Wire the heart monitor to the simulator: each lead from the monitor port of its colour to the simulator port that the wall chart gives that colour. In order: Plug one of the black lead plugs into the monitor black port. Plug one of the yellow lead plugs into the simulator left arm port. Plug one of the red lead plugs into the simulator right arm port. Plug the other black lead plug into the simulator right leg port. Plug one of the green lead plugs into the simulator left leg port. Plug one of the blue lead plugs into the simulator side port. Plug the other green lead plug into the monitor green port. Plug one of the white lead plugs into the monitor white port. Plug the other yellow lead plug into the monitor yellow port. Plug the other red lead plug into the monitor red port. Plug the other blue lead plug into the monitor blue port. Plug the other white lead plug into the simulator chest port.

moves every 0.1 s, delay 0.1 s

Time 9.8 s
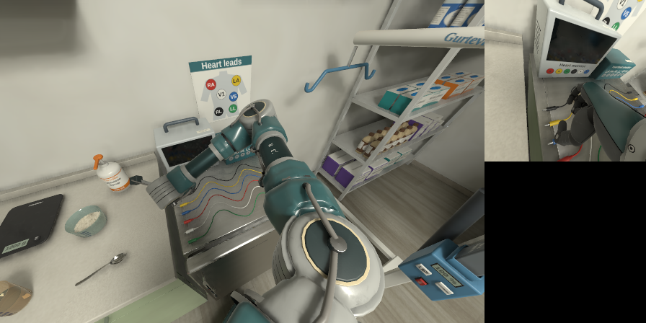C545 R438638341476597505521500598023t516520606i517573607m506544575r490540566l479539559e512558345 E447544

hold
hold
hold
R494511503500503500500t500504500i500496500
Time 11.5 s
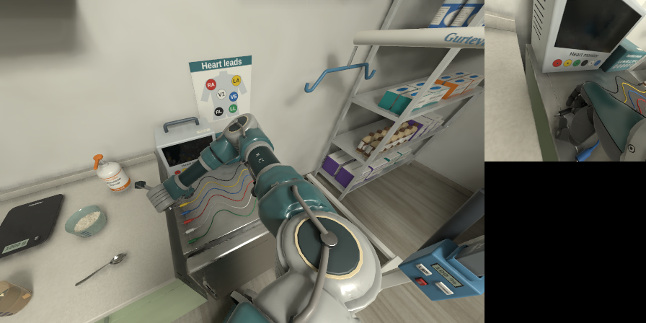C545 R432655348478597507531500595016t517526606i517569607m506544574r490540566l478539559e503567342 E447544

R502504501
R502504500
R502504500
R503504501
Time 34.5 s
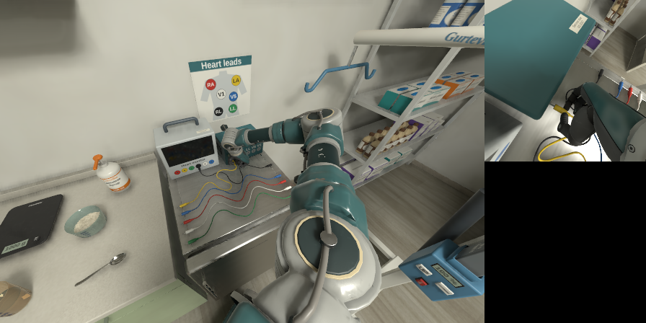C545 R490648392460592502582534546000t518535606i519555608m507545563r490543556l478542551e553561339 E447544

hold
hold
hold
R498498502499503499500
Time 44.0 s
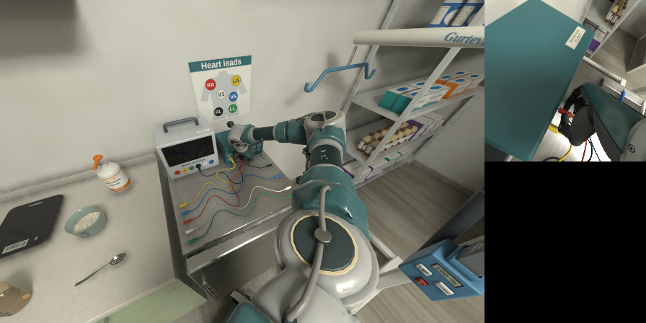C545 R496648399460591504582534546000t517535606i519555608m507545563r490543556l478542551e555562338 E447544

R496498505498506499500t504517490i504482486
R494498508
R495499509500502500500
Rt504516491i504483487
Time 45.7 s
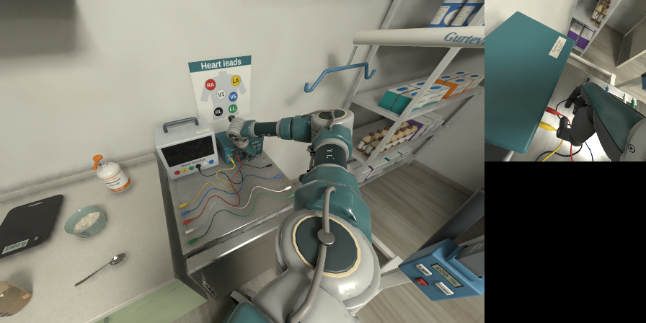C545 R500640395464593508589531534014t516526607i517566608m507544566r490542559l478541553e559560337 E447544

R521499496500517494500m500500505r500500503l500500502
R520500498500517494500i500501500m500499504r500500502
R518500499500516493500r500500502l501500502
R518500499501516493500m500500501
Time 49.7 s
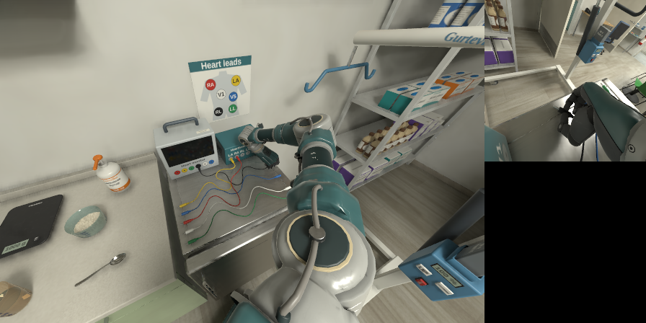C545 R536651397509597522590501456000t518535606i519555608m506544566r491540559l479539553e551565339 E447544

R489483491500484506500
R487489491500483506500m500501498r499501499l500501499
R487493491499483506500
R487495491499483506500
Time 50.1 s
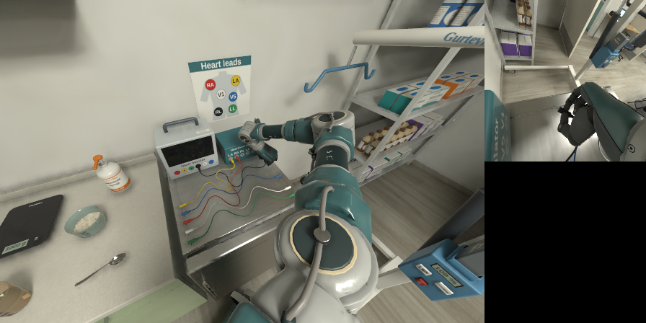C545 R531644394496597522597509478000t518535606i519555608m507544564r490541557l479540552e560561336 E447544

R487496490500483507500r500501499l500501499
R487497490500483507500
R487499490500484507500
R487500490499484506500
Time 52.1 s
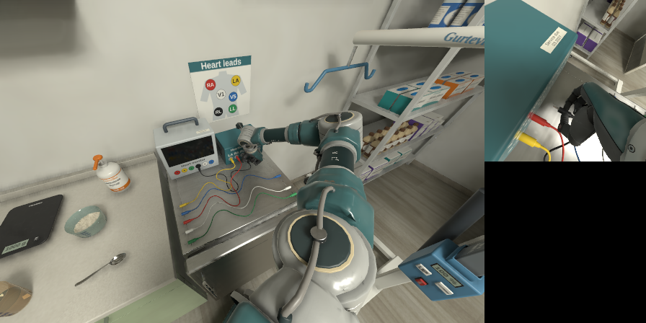C545 R506649398461592504582534546000t518535606i519555608m507545563r490542556l478542551e563561334 E447544

R495498510
R499499503
R500499500
hold
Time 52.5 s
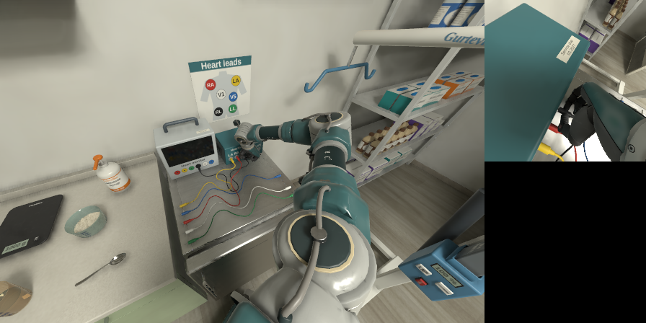C545 R504648403460592504582533546000t518535606i519555608m507545563r490542556l478542551e558562337 E447544

hold
R498499503499503500500t503517490r500501500
R496498506498506499500e485500507
R494498508499505499500
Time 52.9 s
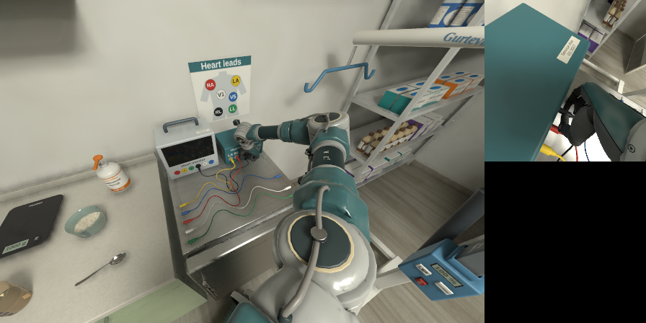C545 R503649404461592504583534544000t517535606i519555608m507545563r490542556l478542551e557562337 E447544

R495498508i504483487
R496499507t504516491
hold
R498499503
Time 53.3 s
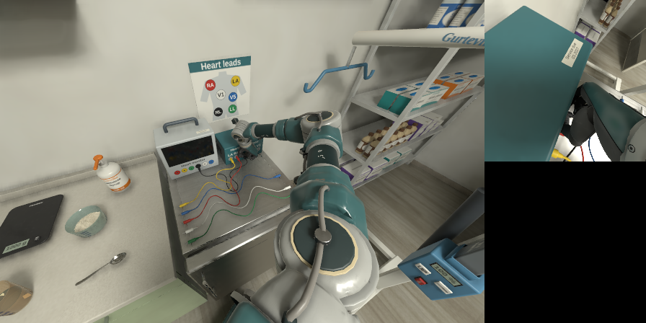C545 R502649406462592505585533541000t516535606i519555608m507545563r490543556l478542551e553562339 E447544

hold
R498499502t504512494i503487491
R499499500t501504498i501495497
R501499497t500499500i500501500
Rt500498500
R501497496t500498500i500502500
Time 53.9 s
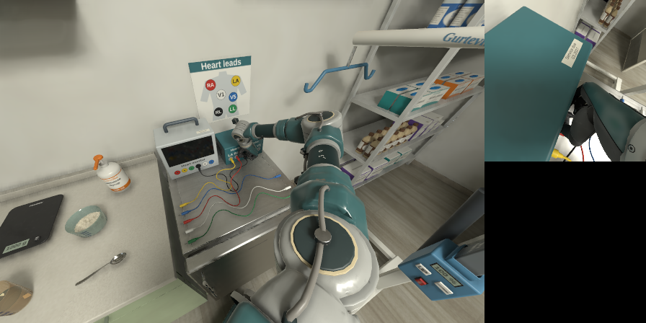C545 R502648405461592505585533541001t516534606i519556608m507545563r490543556l478542551e554562339 E447544

R503486491t500497500i500502500
R508475483t500494501i499507500m500500502r500499501l500499501
R517475471500501500500t500490501i498514499m500499506r500498504
R526483463500503499500t500490500i498515499r500499504l501498505
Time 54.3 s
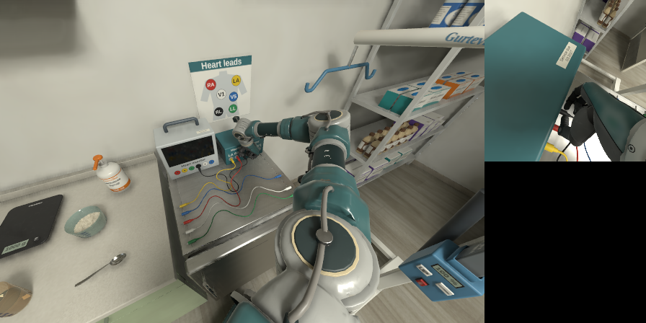C545 R504643402462592505585533541006t516531606i518559608m507545563r490543556l478542551e559560336 E447544

R531492460500508497500t501492500m500500506r500499507l500499504
R532497460500512495500t501496500m500500506l501499506
R531499463501515493500i500501500r500499505
R530500466501517493500m500500503r500500502l501499503
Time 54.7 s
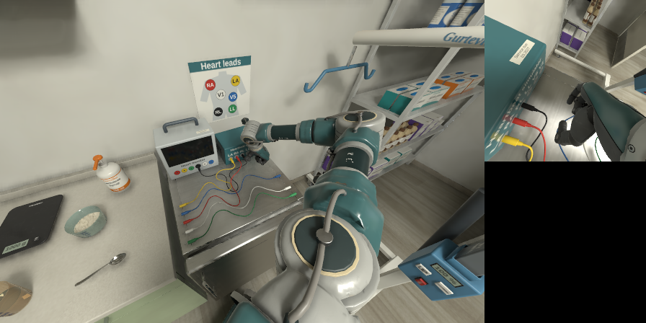C545 R516639387466594509590530532023t516520606i516574607m507544571r490541563l478540556e572557329 E447544

R528501468501518493500r500500502
R527501470500518492500m500500501l500500501e510499493
R526502471500517492500l500500501e508500494
R526502472500517493500e508500494
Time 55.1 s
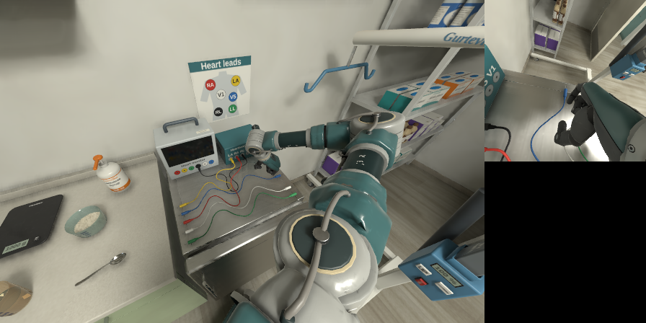C545 R530639373482597519598518506024t517520606i517574607m506544574r490540566l479539559e578555324 E447544

R526503471501517493500e507498494
R527504469501517492500e507498494
R529506468501517492500e507498493
R530508467501517493500e508498492
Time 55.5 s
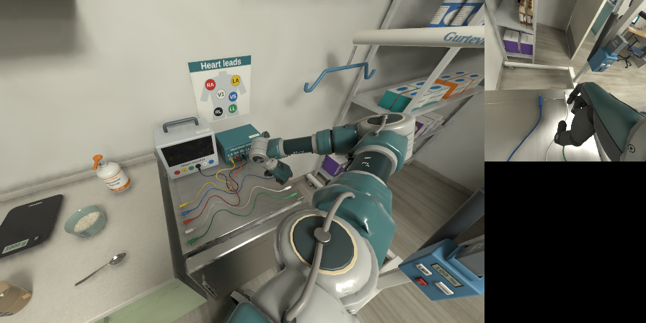C545 R540640362495597522598509485024t517520606i517574607m506544574r490540566l479539560e580555321 E447544

R529512469500514494500
R524514473500511496500
R514510483500506497500
hold
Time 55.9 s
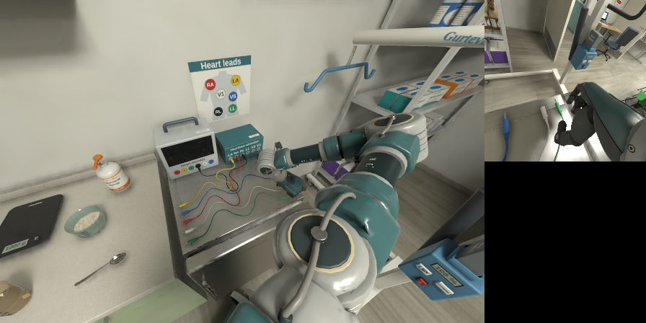C545 R552645350508597523594501465024t517520606i517574607m506544574r490540566l479539560e583554318 E447544

hold
hold
hold
hold
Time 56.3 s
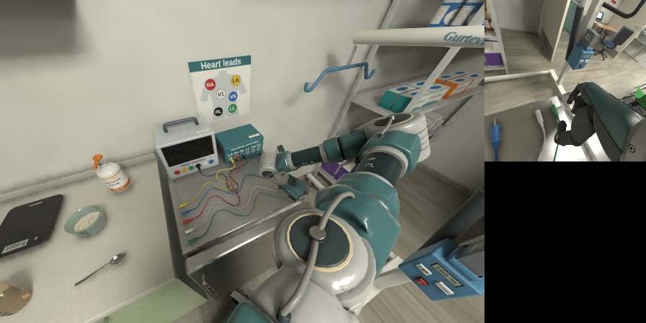C545 R553646348510597523593499463024t517520606i517574607m506544574r490540566l479539560e583553318 E447544

R499500500
hold
hold
hold
R510512504500503501500t500505500i500495500
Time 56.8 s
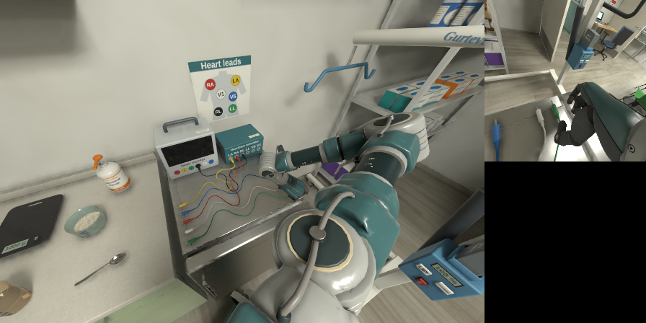C545 R553646349510597523593499463024t517520606i517574607m506544574r490540566l479539560e583554319 E447544

R519524508500505501500
R517528507i501495500
R507523503t501503500i501495500
R501513500i501495500
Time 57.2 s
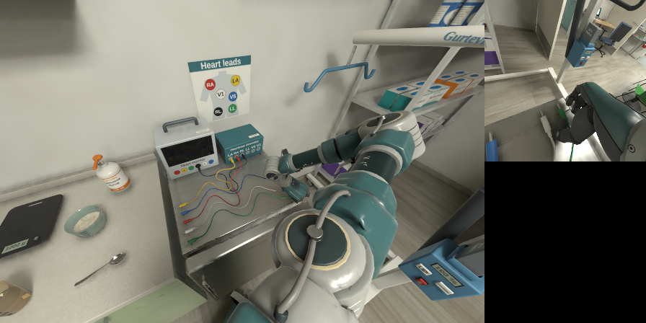C545 R559656351510597522591500459016t517525607i517568607m506544574r490540566l479539560e580554321 E447544

R500504499i500495500
Rt500502500i500495500
Rt500503500i500495500
Rt500504500i501495500
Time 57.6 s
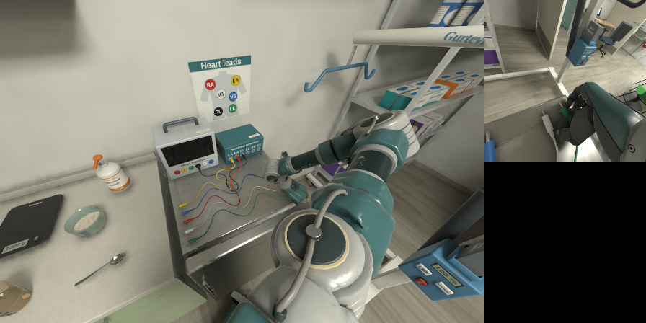C545 R559657351510597522591500459010t517528607i518562608m507544574r490540566l479539560e580555322 E447544

Rt500504500i500495500
Rt500504500i500495500
Rt500504500i500495500
Rt501503498i501497498r500500499
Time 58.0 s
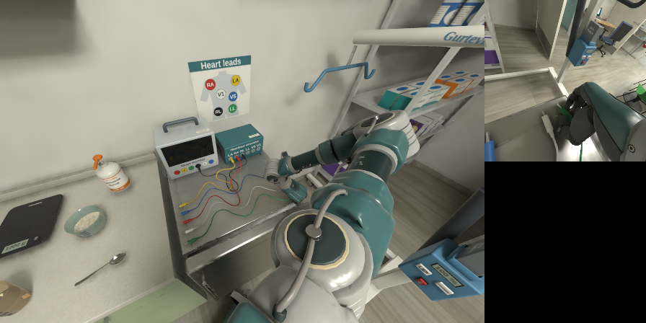C545 R559657351510597522591500459004t517532607i518557608m507544574r490540566l479539560e580555322 E447544

Rt501510494i502490493m500500497r500500497l500500498
Rt502517489i503484488
Rt502518490i504484489m500500497r500500497l501500497
Rt502519490i504482488m500500497r500500497l501501497
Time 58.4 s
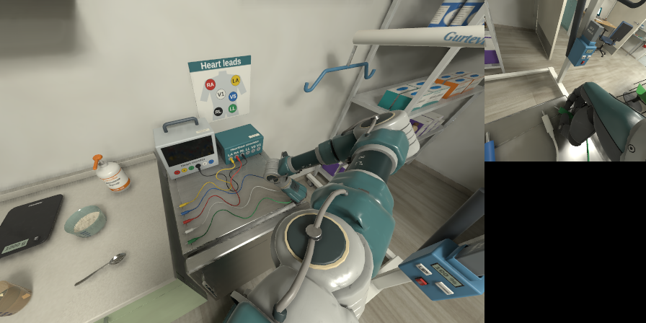C545 R559657351510597522591500459000t518535605i519555607m507544571r490540563l479539557e580555322 E447544

Rm500500497
Rm500500497r500500497l500500498
Ri504481486m500500497r500500497l500500498
R499496499
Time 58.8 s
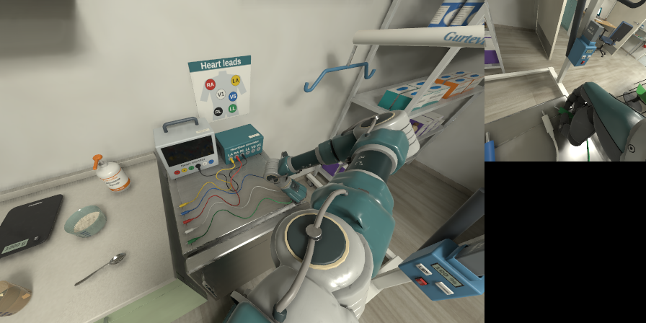C545 R559657351510597522591500459000t518535605i519555608m507544568r491540561l479540555e580555322 E447544

R499487499m500500497r500501497l500501498
R496478502500500501500
R488472512500496502500m500500497l500501498
R479471520500492503500m500501498r499501499e504503497
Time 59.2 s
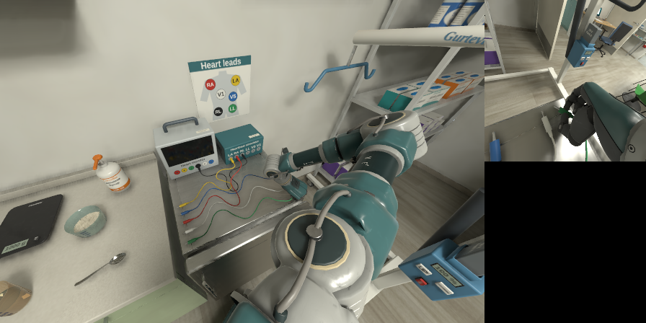C545 R558651352509597522591501460000t518535606i519555608m507544565r491541557l479541553e582554320 E447544

R474478524500487505500
R474486524500484506500
R476492523499483506500r500501499l500501499
R477495521499483507500
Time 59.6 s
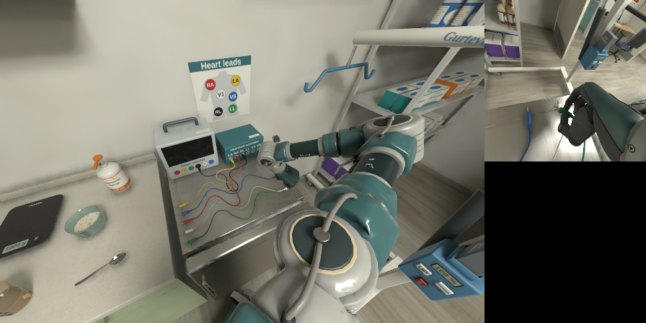C545 R547643363497597522597508478000t518535606i519555608m507545563r490542557l478541551e583554319 E447544

R479497520500483507500
R480498519500483507500
R480499518500483507500
R479500519500483507500
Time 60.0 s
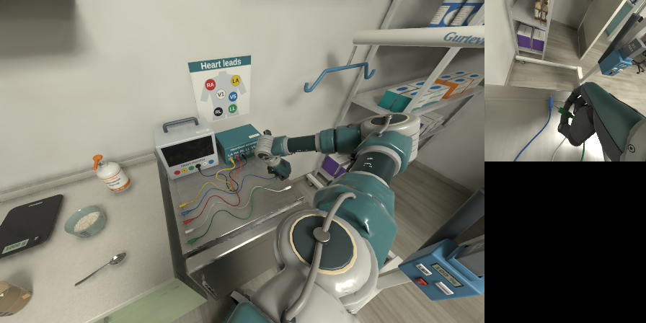C545 R538643371483597518598517502000t517535606i519555608m507545563r490543556l478542551e581555320 E447544

R479501520500483507500
R479502521500483507500
R478504522500483507500
R476507523500484506500
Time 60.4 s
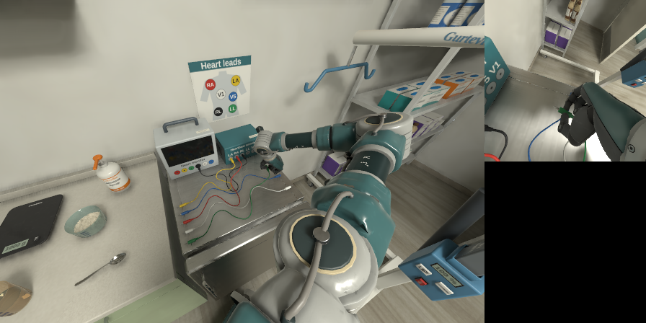C545 R529644380469594511593527526000t517535606i519555608m507545563r490543556l478542551e579555322 E447544

R477510523500486505500
R481510520500489505500
R490506510
R497501502
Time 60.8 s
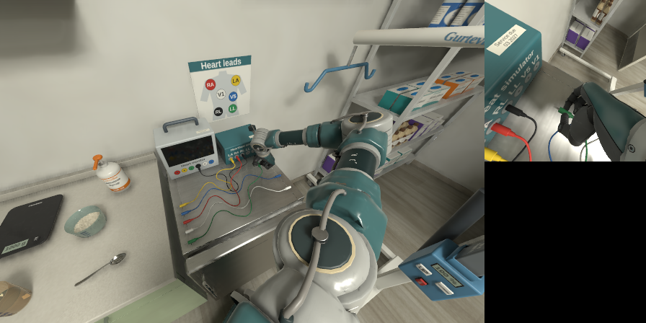C545 R520648389461592504584534542000t517535606i519555608m507545563r490543556l478542551e574557327 E447544

R500499498
hold
hold
hold
R501499498
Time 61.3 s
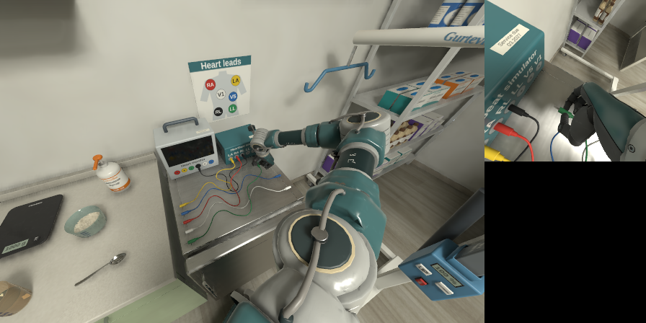C545 R519648389460592504584534542000t517535606i519555608m507545563r490543556l478542551e573557328 E447544

R501499497
hold
hold
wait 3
R491500516501497500500t503518490i504481485m500500499
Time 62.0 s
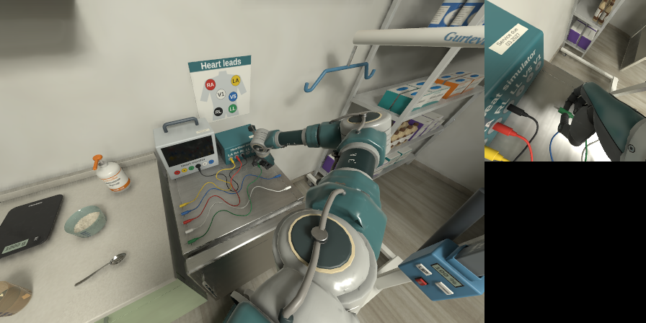C545 R520648389460592504584534542000t517535606i519555608m507545563r490543556l478542551e573557327 E447544

R482500533501495500500
R479500539501496500500
R482500533501498500500
R489499521
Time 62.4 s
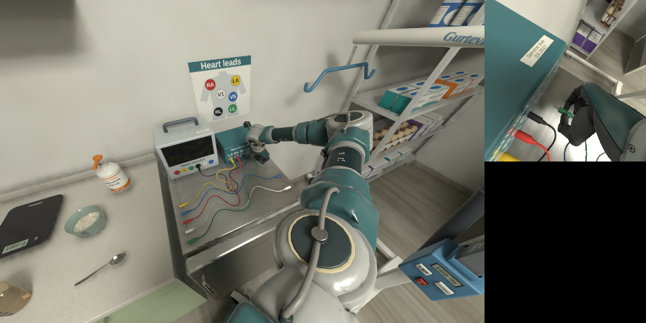C545 R514648400460592503582534546000t518535606i519555608m507545562r490543556l478542551e566560333 E447544

R495498510
R499498503
hold
hold
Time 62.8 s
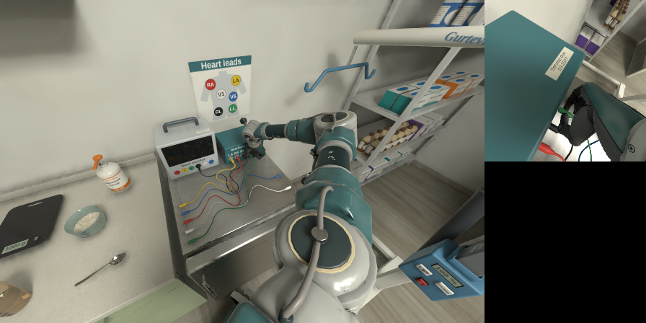C545 R511648406460592503582534547000t518535606i519555608m507545562r490543556l478542551e560561335 E447544

R497499503499503500500e491499505
R495498506498506499500t503517491i504482486
R494498508499505499500
R495499508
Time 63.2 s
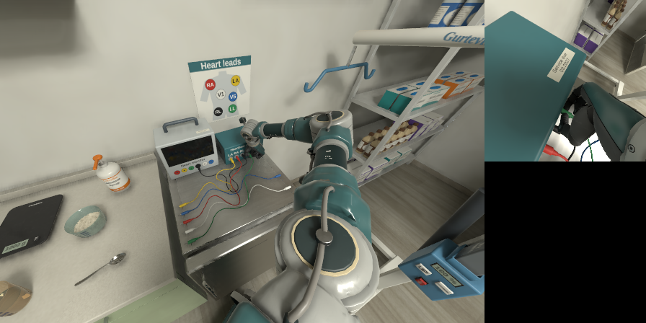C545 R510648408461592504584534543000t517535606i519555608m507545562r490543556l478542551e557561337 E447544

R496498507t504516492i504483486
hold
R497499503
hold
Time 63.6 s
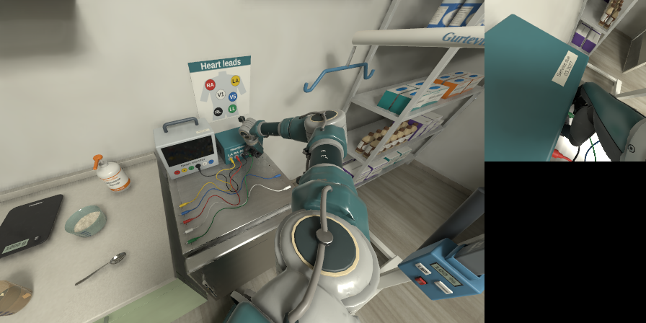C545 R509648410461592504585534541000t516535606i519555608m507545562r490543556l478542551e555562339 E447544

Rt504512494i503487490
R499499499t501504498i501495497
R500499497t500499500i500501500
R500499497t500498500i500501500
R500497496t500497500i500502500
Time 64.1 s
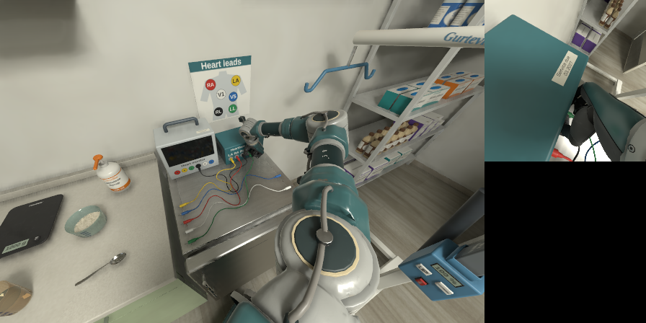C545 R510648409461592504585534541001t516534606i519556608m507545562r490543556l478542551e556561338 E447544

R502487492t500497501i500502500
R506476485500501500500t500494501i499507500m500500502r500499501l500499501
R513475476500506498500t500490500i498513498m500499506r500497503
R519482470500510496500t500490499i498515499m500498507r500498506l501498505
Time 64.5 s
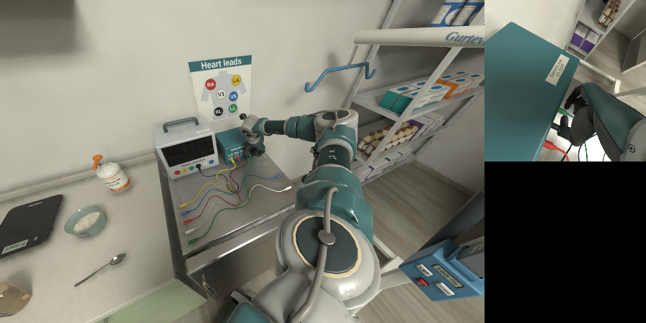C545 R511642405461592505585533540009t516529606i518561608m507545563r490542556l478541551e561560335 E447544

R519491472500514495500t500492500m500499507l500499504
R518496477500516494500t500497500i499504500m500500506l501499506
R516499481500517493500r500500502
R516500482500517493500m499500503r500500502l501499503
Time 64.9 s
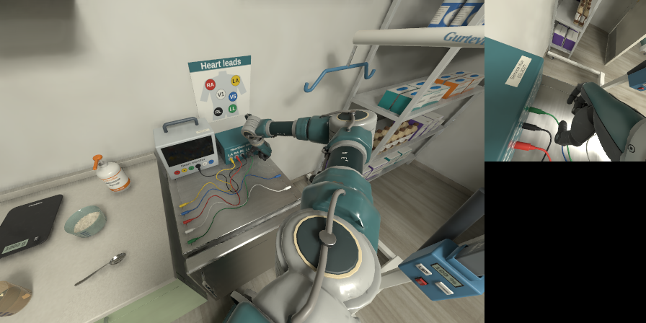C545 R520639394472595513595525519023t516520606i516574607m507543573r490540562l479540557e568558331 E447544

R515501483501517493500r500500502l500500502
R515500484501516494500r500500502
R515501484500516494500r500500502l500500501
R515501484500517494500r500500502
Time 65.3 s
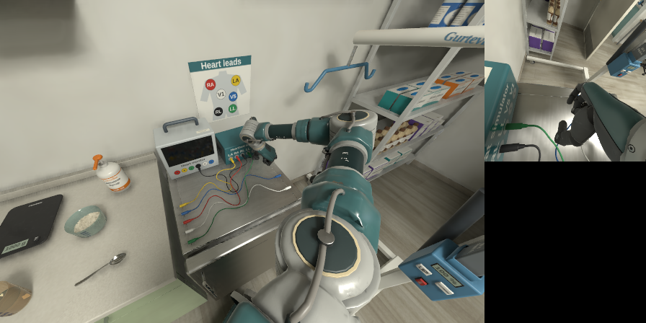C545 R527639388485597520599516496023t516521606i516574607m506543574r490540565l478539559e568558331 E447544

R514502484500517493500
R514503484501517493500
R516505483501517493500
R517508482500516494500
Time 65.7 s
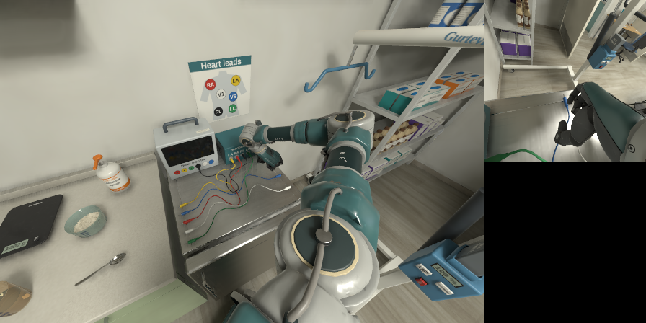C545 R533640383498597523596508474023t516521606i516574607m506543574r490540566l479539560e567559332 E447544

R517512483500515494500
R515515484500514495500
R510511489500509497500
hold
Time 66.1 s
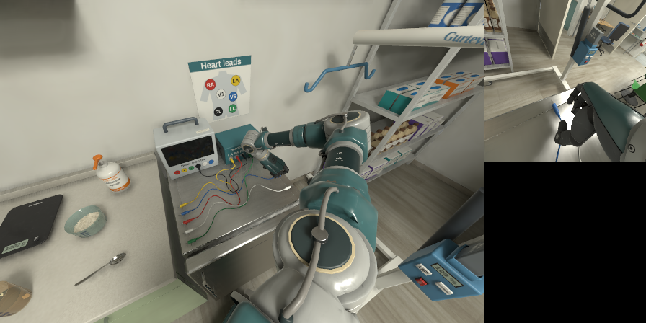C545 R540646376511597522589500455023t516521606i516574607m506543574r490540566l479539560e566560332 E447544

hold
hold
R510512503t501505501i500496501
R519524507500501500500
